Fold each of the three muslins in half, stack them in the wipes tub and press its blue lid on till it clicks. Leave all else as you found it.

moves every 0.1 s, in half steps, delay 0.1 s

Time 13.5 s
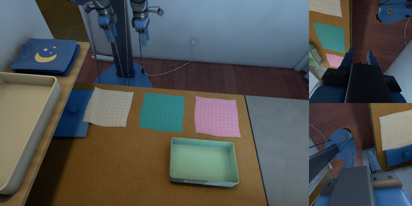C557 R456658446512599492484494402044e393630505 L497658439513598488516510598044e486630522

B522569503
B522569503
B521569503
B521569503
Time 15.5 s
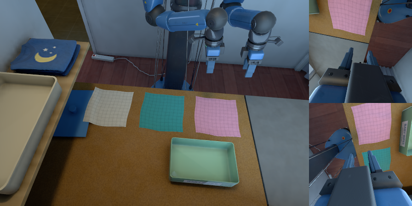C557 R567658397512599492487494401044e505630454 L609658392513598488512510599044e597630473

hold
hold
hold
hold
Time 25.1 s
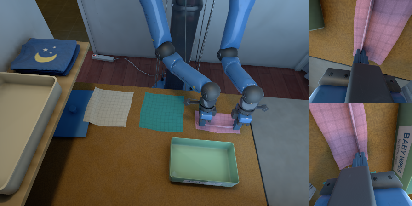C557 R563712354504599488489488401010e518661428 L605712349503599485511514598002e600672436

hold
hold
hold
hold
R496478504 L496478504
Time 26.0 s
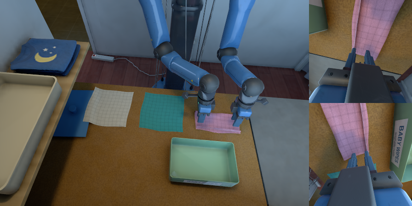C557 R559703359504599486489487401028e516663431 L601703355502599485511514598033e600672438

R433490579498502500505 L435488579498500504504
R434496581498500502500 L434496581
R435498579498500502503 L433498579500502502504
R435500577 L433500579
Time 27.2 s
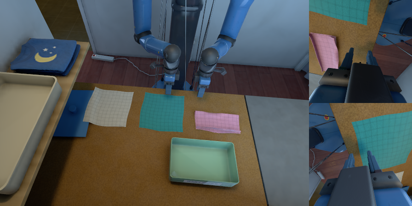C557 R524704401500599488488488401044e489674474 L565704397500599489512511599041e606673467

L500502500
hold
hold
hold
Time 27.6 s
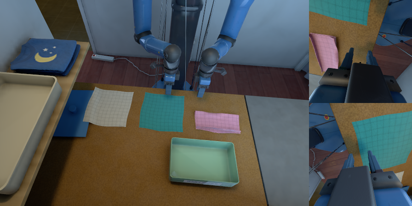C557 R524704401499599488488488401044e489674474 L565704397499599489511511599043e606673467

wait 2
B500496500
B500485500
B500472501
B500461501
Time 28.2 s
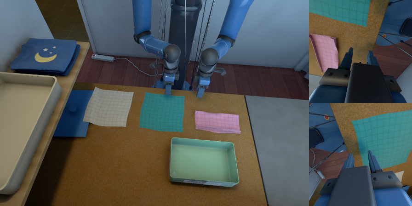C557 R522704401499599488488488401044e486674474 L564704397499599489511511599044e603673467

B500456501
B500458500
B500467500
B500480501
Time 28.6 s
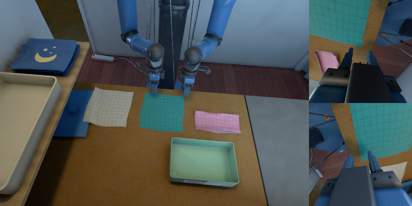C557 R503704403500599488488488401044e468674476 L544704399500599489511511599044e586673469

hold
hold
hold
hold
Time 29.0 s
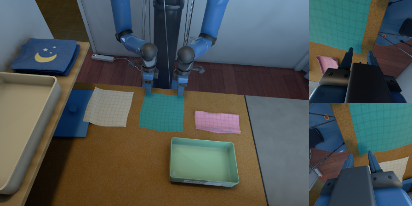C557 R499704403500599488489488401044e463674476 L540704399499599489511511599044e580673469

hold
hold
hold
hold
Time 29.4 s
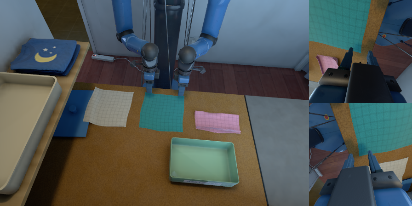C557 R499704403500599488489488401044e464674476 L540704399499599489511511599044e581673469

hold
hold
R495514494506500499500 L497514492504502500500
R491528489510502499500 L495526484510502499500
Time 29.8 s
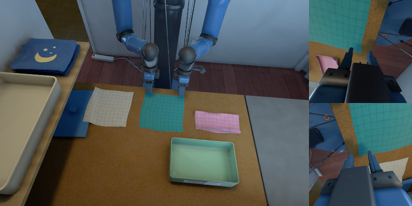C557 R499704403499599488489488401044e463674476 L540704399499599489511511599044e581673469

R493538489512502499500 L497536486512502499500
R497540492512502499500 L499540490510500499500
R500534496510500499500 L500536496508500499500
R500526500506500499500 L500526500508500499500
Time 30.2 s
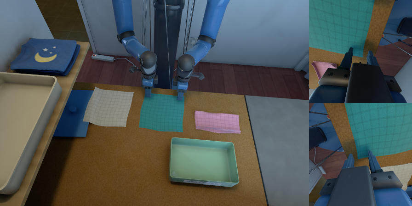C557 R498711401500600497487497401044e465674473 L539711397500600497512503599044e578674465

R500518502 L500516500
R500510500502500500500 L498510500
R500508500 L500510500
L500510500
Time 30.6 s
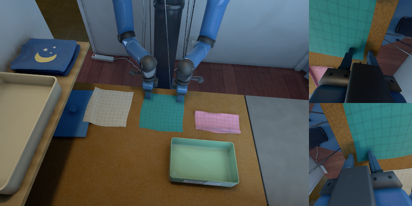C557 R498714401500600499487499401045e466674472 L540714396500600500512500599044e577674464

R500508500500500500460 L500510500502502502460
R500508500500500500460 L500510502502502502460
R500508500502500500460 L498510502502500500460
hold
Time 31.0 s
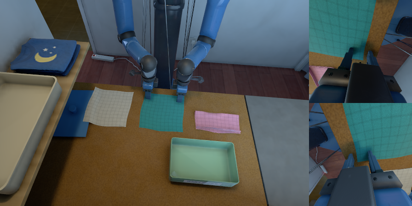C557 R498714401500600499487499401044e466674473 L540714396500600499513501599044e577674465

R498508502502500498460
R499508506 L503510506504500502469
R499508510504500500500 L503510510
hold
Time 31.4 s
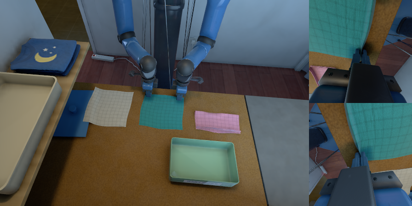C557 R498714400501600498487499401003e466674472 L539714395500600499513501599004e577674464

hold
hold
R500486500496500498500 L502486502498500502500
R498466498492500497500 L502468500492500503500
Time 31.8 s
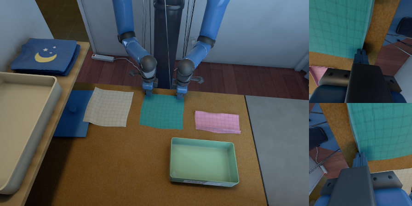C557 R498714401501600499487499401003e466674472 L539714396499600499512501599002e577674464

R498472498492500497500 L500472498492500503500
hold
R500502498
R500502498
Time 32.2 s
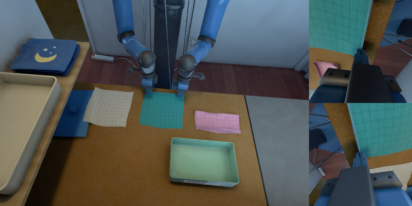C557 R498709401503600494487494401003e465674474 L539709396497600495513505599002e578674465

hold
hold
hold
R498472480492500499500 L498472480490500501500
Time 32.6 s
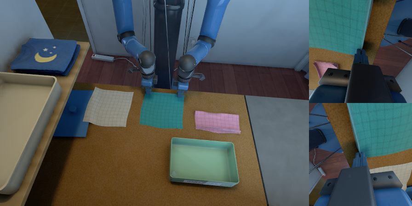C557 R498709400503600494487494401003e465674474 L539709396498600495512505599002e578674465

R494444454484498500500 L496444456480500504500
R492442432482498500500 L494444434480500504500
R490458419484500500500 L492458418484498503500
R489480409490500501500 L491480408490498501500
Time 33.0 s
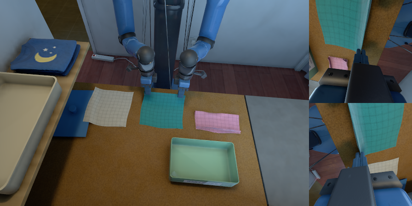C557 R497699392503599485488485402003e468674468 L538700387495599485512516598002e575674461

R489502403494498503500 L491502404494498499500
R487526407 L491526408
R488546417498500502500 L492544418
R492556434500500504500 L494556436500498498500
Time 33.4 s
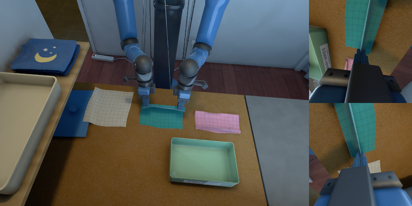C557 R494699371503598480489481403003e472673453 L536699367495598480511520597002e569673446

R494558452502500504500 L497558452502498496500
R495550468502500502500 L499550470
R496538482502500502523 L500536484502500498523
R497520494502500504500 L501520494504500498500
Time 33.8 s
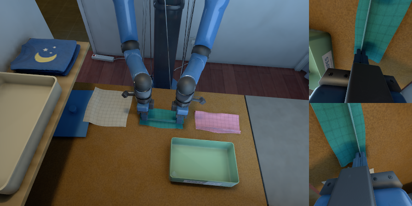C557 R493710359501598482489482402003e473671445 L535710355497598481511519598002e566671438

R498506500 L502506498
R500502502502500502500 L502502502502500498500
hold
hold
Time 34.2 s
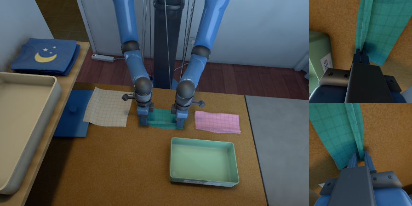C557 R493712358500599483490483402026e474670444 L535712354498599483511517598013e565671437

R500502502
hold
hold
R496480504500502502500 L496480502502500502500
